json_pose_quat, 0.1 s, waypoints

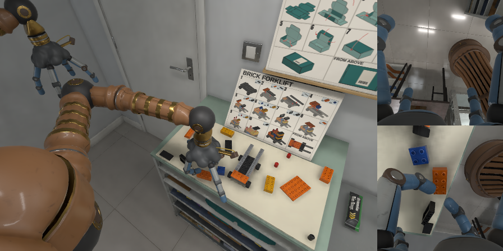R 320 -570 68, 0 0 -100, -13 99 0, 29, tips 0 -24 163, 146 0 158, 0 24 163, -146 0 157. L 745 -120 335, 0 0 -100, 0 -100 0, 195, tips 0 110 179, 110 0 179, 0 -110 179, -110 0 179. Base. Camera -73 -448 748, 69 -14 -71, -29 -95 -9
{"right": {"position": [0.320, -0.570, 0.068], "rotation": [0.001, -0.066, 0.998, -0.001], "gripper": 0.029, "thumb": [0.000, -0.024, 0.163], "index": [0.146, 0.000, 0.158], "middle": [0.000, 0.024, 0.163], "ring": [-0.146, 0.000, 0.157]}, "left": {"position": [0.745, -0.120, 0.335], "rotation": [0.001, -1.000, 0.000, 0.001], "gripper": 0.195, "thumb": [0.000, 0.110, 0.179], "index": [0.110, 0.000, 0.179], "middle": [0.000, -0.110, 0.179], "ring": [-0.110, 0.000, 0.179]}, "base": [0.000, 0.000, 0.000]}

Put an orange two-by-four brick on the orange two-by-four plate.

{"right": {"position": [0.320, -0.571, 0.068], "rotation": [0.002, -0.072, 0.997, -0.001], "gripper": 0.028, "thumb": [0.000, -0.024, 0.162], "middle": [0.000, 0.024, 0.162], "ring": [-0.146, 0.000, 0.158]}, "left": {"rotation": [0.000, -1.000, 0.000, 0.001]}, "base": [0.000, 0.000, 0.001]}
